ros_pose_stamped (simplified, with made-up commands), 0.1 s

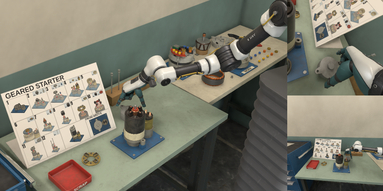R 465 -525 71, 0 0 -100, 87 -50 0, 72, tips 15 -13 123, 16 106 124, 6 44 74, -10 40 66, -21 39 60. Base. Camera 1203 754 1107, -44 -70 -56, -86 50 5
pose: {position: {x: 0.4652, y: -0.5246, z: 0.0707}, orientation: {x: 0.865, y: 0.502, z: -0.002, w: 0.001}}
gripper: {position: 0.0723}
thumb: {thumb_x: 0.0152, thumb_y: -0.0125, thumb_z: 0.1229}
index: {index_x: 0.0155, index_y: 0.1058, index_z: 0.1237}
middle: {middle_x: 0.0058, middle_y: 0.0438, middle_z: 0.0742}
ring: {ring_x: -0.0098, ring_y: 0.0399, ring_z: 0.0659}
little: {little_x: -0.0210, little_y: 0.0394, little_z: 0.0596}
base: {forward: 0.0000, left: 0.0000, turn_left: 0.000}

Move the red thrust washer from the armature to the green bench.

pose: {position: {x: 0.4699, y: -0.5138, z: 0.0809}, orientation: {x: 0.865, y: 0.502, z: -0.002, w: 0.001}}
gripper: {position: 0.0552}
thumb: {thumb_x: 0.0152, thumb_y: 0.0010, thumb_z: 0.1249}
index: {index_x: 0.0155, index_y: 0.0953, index_z: 0.1257}
middle: {middle_x: 0.0061, middle_y: 0.0434, middle_z: 0.0746}
ring: {ring_x: -0.0098, ring_y: 0.0398, ring_z: 0.0658}
little: {little_x: -0.0217, little_y: 0.0395, little_z: 0.0592}
base: {forward: -0.0001, left: 0.0001, turn_left: 0.000}
